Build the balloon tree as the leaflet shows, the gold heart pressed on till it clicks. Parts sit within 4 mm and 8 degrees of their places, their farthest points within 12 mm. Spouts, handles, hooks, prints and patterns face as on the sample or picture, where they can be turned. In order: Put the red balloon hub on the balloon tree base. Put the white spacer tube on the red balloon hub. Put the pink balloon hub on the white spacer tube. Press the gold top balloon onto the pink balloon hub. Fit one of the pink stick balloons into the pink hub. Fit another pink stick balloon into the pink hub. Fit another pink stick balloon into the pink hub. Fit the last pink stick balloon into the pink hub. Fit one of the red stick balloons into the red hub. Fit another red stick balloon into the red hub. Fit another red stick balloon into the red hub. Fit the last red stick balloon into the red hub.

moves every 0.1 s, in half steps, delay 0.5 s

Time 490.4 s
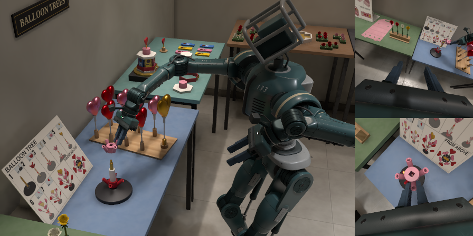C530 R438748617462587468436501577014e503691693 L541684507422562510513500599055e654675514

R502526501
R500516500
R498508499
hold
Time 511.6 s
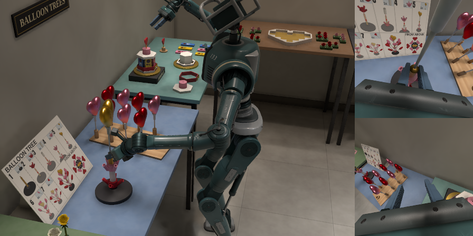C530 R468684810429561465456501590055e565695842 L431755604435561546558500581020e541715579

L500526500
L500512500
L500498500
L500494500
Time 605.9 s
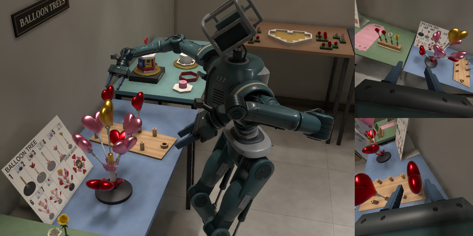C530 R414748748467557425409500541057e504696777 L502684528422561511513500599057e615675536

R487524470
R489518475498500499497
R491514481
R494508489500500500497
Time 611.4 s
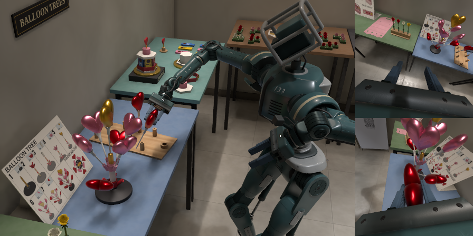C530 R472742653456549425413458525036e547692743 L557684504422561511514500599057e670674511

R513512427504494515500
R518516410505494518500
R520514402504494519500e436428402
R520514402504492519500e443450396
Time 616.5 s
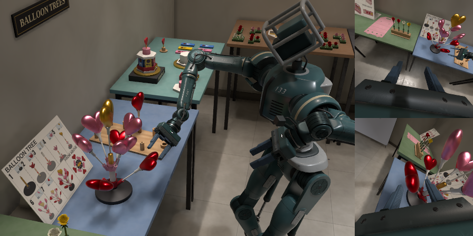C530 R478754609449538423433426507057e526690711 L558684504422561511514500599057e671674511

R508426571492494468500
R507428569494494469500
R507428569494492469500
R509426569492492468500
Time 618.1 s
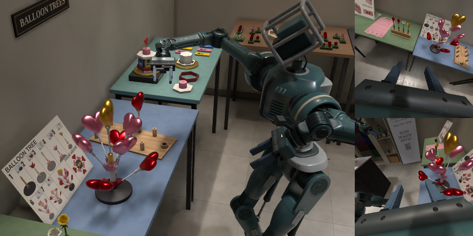C530 R486697663502542409400500498057e553676745 L558684504422561511514500599057e671674511

B500500499
B501497497
B502494494
B503490490
B504487486
B505484483
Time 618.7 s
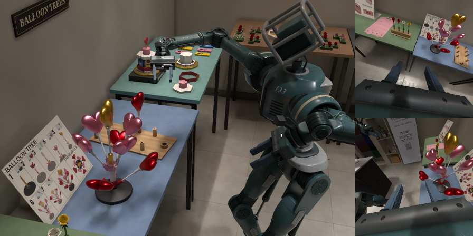C530 R486696664502542409400501498057e553676745 L558684504422561511514500599057e671674511

B506481480
B507478477
B507476473
B508473471
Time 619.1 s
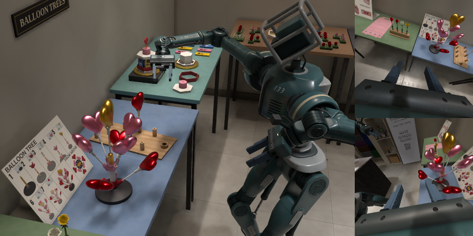C530 R486696666501542409400501499057e553676749 L555684506422561512515500599057e667674512

B509470468
B509468467
B510466464
R501500503 B510465462
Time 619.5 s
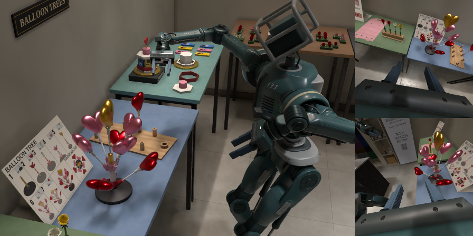C530 R483696680496542410400501505057e556676760 L544684516423561516520500598057e656674517

B511464460
B511461458
B512460458
B512460458
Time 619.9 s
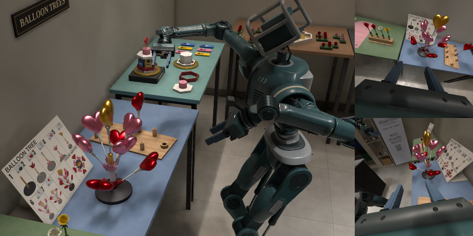C530 R481696707487542410401501515057e561676777 L525684537425561524530500595057e638674526

B512460457
B511459457
B511459456
B512459457
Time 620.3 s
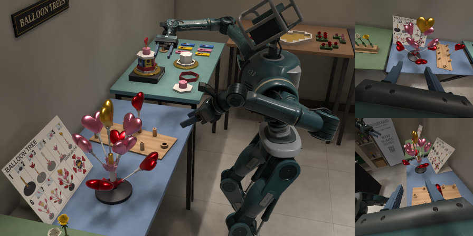C530 R483696737476542413404501526057e570676797 L506684564428561532541500591057e617674539

B512460457
B511461458
B511462459
B511464462
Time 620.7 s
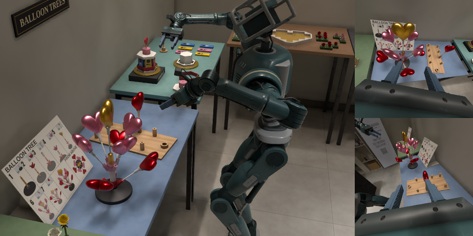C530 R488696770465542416408501538057e582676819 L489684595433561541552500585057e596674557

B510465463
B509468465
B509470467
B509472470
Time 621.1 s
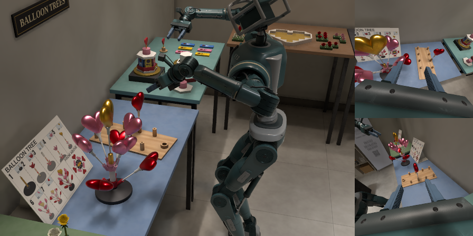C530 R496696799456542421413501549057e597676838 L478684624438562548561500579057e577674577

B508474472
B507477475
B506479478
B506482482
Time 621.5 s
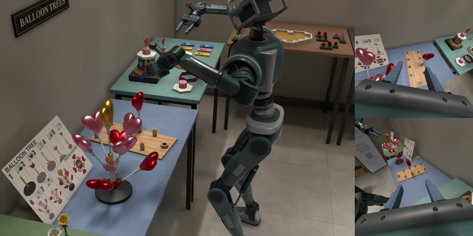C530 R509696829447542427419501559057e612676854 L469684659445562556571500571057e563674596

B505485485
B504489488
B502492491
B501496495
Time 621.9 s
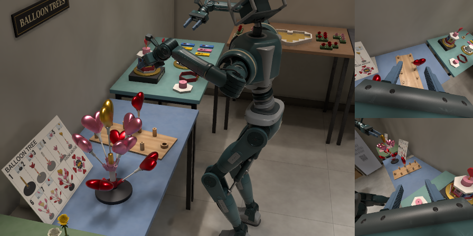C530 R519697848441542431425501566057e624676864 L465684682449562560577500564057e554674611

hold
hold
hold
hold
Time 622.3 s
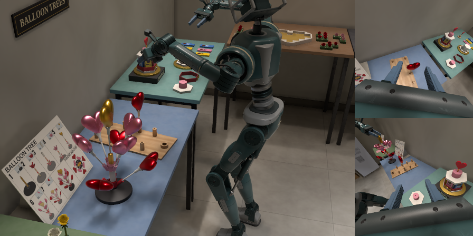C530 R526696859437542434428501569057e631676870 L464684695452562563579500561057e549674620

hold
L497512503502504501500
L492526508504512500500
L488542512506520501500
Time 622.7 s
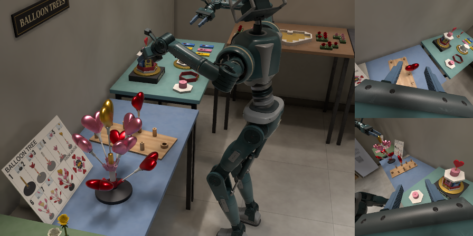C530 R527696861437542435428501570057e632676871 L464684697453561563580500560057e549674622

L484554517506526501500
L482566521508530501500
L480572520511532500500
L480576520511534500500
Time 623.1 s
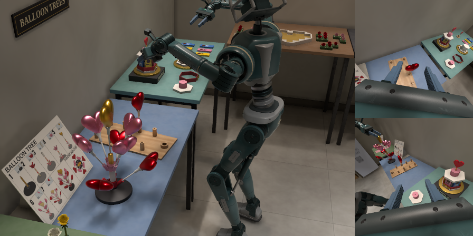C530 R527696861437542435428501570057e632676871 L464684697453561563580500560057e548675622

L483576519510534502500
L483576519510534502500
L482576516508534501500
L482574516508534501500
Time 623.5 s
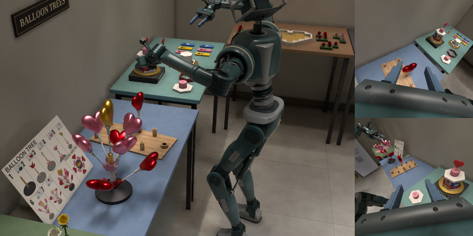C530 R527696861437542435428501570057e632676871 L461694700463558573588498547057e543680622

L484574517511534500500
L484576517511534500500
L482574516510534502500
L480576515510536502500
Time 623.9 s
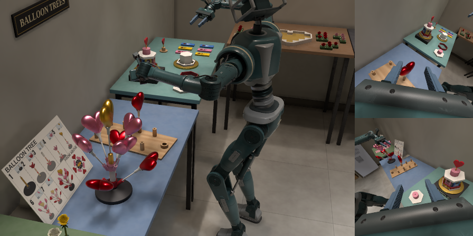C530 R527696861437542435428501570057e632676871 L456712705485551585598496520057e533687626

L480572515510534502500
L483568514508530501500
L484556511505526502500
L490540509504518502500
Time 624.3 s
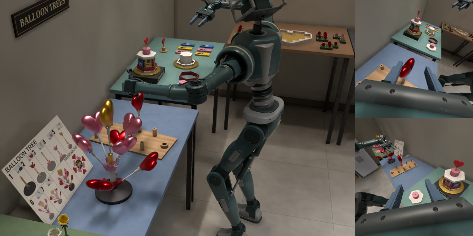C530 R527696861437542435428501570057e632676871 L453726708504545589600495498057e520696633

L493524506504510502500
L496514500502506501500
L498506499
hold
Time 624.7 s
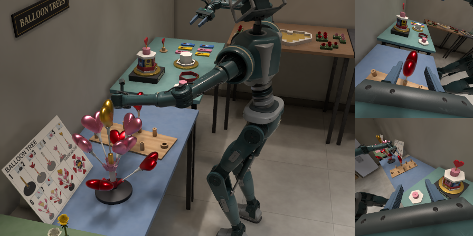C530 R527696861437542435429501570057e632676871 L449743711528538588595499470057e506708649

L500502500
hold
hold
hold
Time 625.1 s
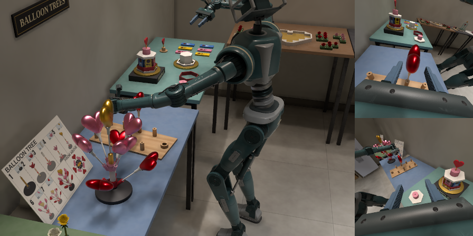C530 R527696861437542435429501570057e632676871 L448749713536535586592501461057e500713660

L504504511500500500497
L507508523500500500496
L511512534500500500497
L513514539
L515516540500500500497
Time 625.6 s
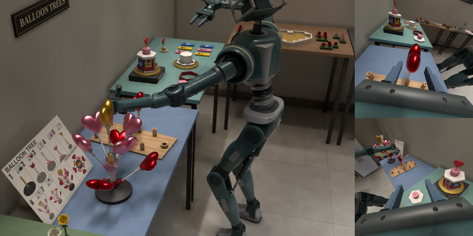C530 R527696861437542435428501570057e632676871 L447750713537536586592501461057e500713660

L515514535
L513512530500500500497
L510508522
L505506513500500500497
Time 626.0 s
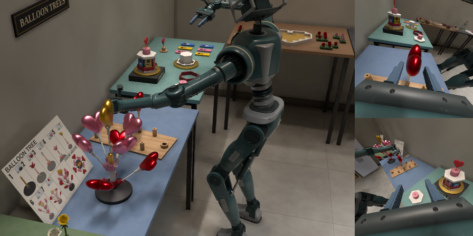C530 R527696861437542435428501570057e632676871 L449752717537536586592500460051e501714660

hold
L500500500500500500497
hold
hold
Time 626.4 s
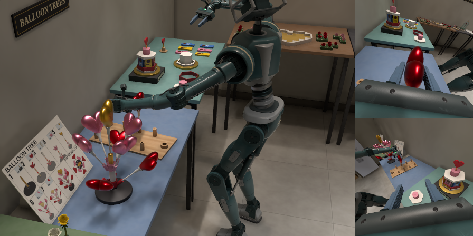C530 R527696861437542435428501570057e632676871 L452755725537536586592500460045e502715659

L500500500500500500497
hold
hold
hold
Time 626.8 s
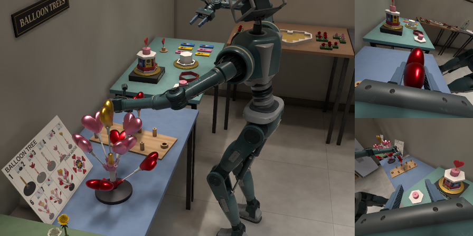C530 R527696861437542435428501570057e632676871 L452755726537536586592500460041e502716659

L500500500500500500497
L500500500500500500496
L500500500500500500508
hold
L500500500500500500508
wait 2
L500484500e498486495
L500468500
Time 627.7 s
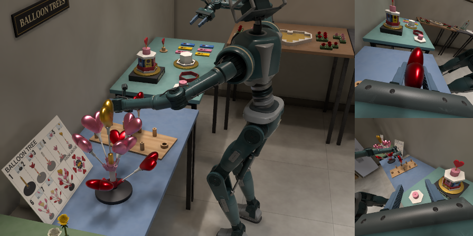C530 R527696861437542435428501570057e632676871 L452755726537536586592500460037e502715659

L500448500
L500438500
L498430499
L499428502
L498420505
L498412510
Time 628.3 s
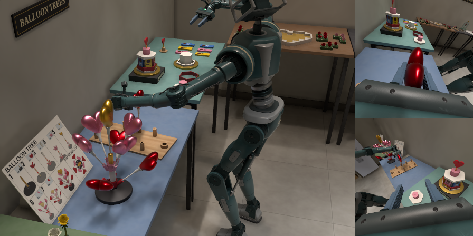C530 R527696861437542435428501570057e632676871 L452751726537536586592500460036e502713658

L497404512
L494398513501498498500
L492398514
L492396514
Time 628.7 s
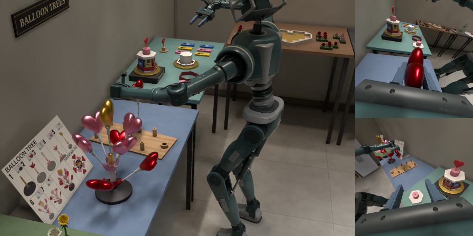C530 R527696861437542435428501570057e632676871 L452738726537536586592500460036e502708654

L492394514e481460522
L491396516
L489396515
L489396515
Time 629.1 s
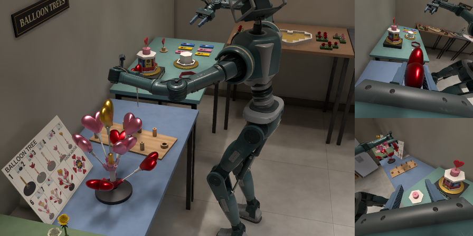C530 R527696861437542435428501570057e632676871 L452718729537536586592500461036e501702654

L490396513
L490398513498498499500
L490406513
L491418511
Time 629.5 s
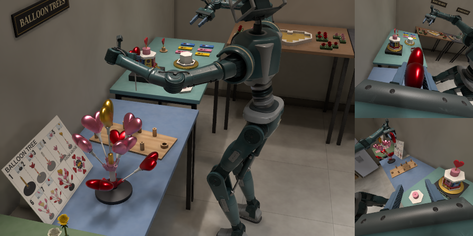C530 R527696861437542435428501570057e632676871 L450693732537535586592500461036e498695659

L494438508
L496460505
L497482503
hold
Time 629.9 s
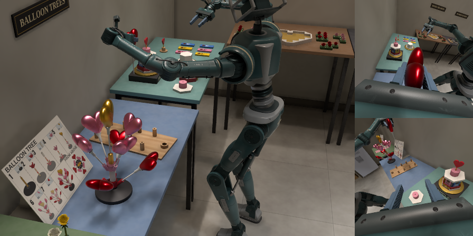C530 R527696861437542435428501570057e632676871 L447671734537536586592499461036e494685669

L500500500
hold
hold
B500501500
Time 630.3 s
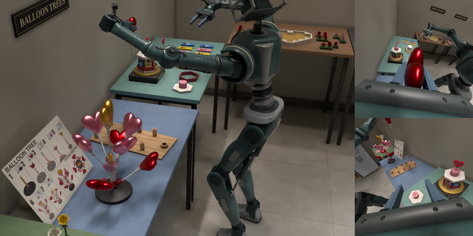C530 R527696861437542435428501570057e632676871 L447660736537536586592499461036e493674678

B500503500
B499505500
B499507500
B499509500
B499512500
B498514500
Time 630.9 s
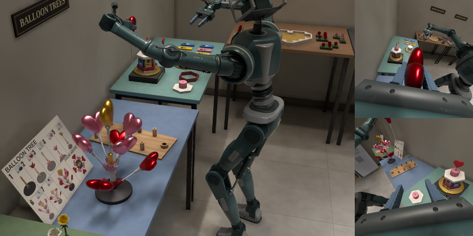C530 R527696861437542435428501570057e632676871 L446659736537536586592499461036e492673679

B498515500
B497517500
B497519500
B497521500
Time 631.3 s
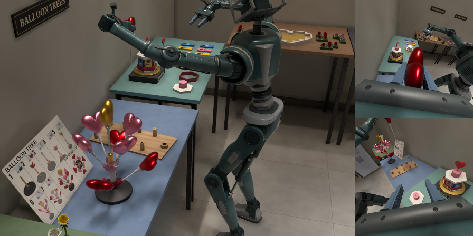C530 R526696858437542435428501570057e631676868 L445659733537536586592499461036e491674676

B497523500
B497524500
B497526500
B497527500
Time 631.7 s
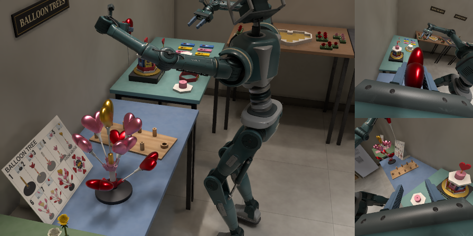C530 R524696852437542435428501570057e629676862 L443659727537536586592499461036e489674670

B496530500
B496531500
B496532500
B496533500
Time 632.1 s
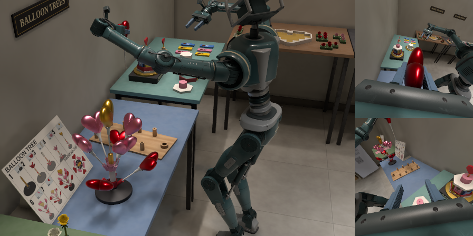C530 R521696844437542435428501570057e625676853 L440659720537536586592499461036e485674661

B495535500
B495536500
B495537500
B495538500
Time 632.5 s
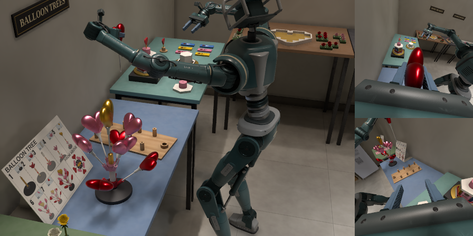C530 R516696833437542435428501570057e621676841 L435659709537536586592499461036e481673650

B495539500
B495540500
B495540501
B495540501
